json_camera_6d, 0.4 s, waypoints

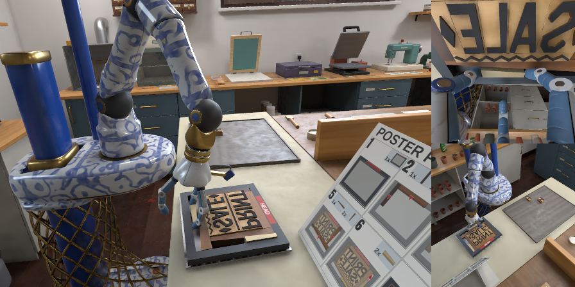R -78 170 681, -22 92 33, -33 25 -91, 82, tips 0 -51 147, 43 26 146, -40 24 146. Base. Camera 452, -4 -92 -39
{"arm": {"position": [-0.078, 0.170, 0.681], "rotation": [0.917, 0.311, -0.249, -0.332, 0.250, -0.909], "gripper": 0.082, "thumb": [0.000, -0.051, 0.147], "index": [0.043, 0.026, 0.146], "middle": [-0.040, 0.024, 0.146]}, "base": [0.000, 0.000, 0.000]}

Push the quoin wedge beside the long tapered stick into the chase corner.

{"arm": {"position": [-0.078, 0.162, 0.681], "rotation": [0.921, 0.260, -0.289, -0.334, 0.150, -0.931], "gripper": 0.084, "thumb": [0.000, -0.051, 0.147], "index": [0.046, 0.026, 0.146], "middle": [-0.042, 0.025, 0.146]}, "base": [0.000, 0.000, 0.000]}
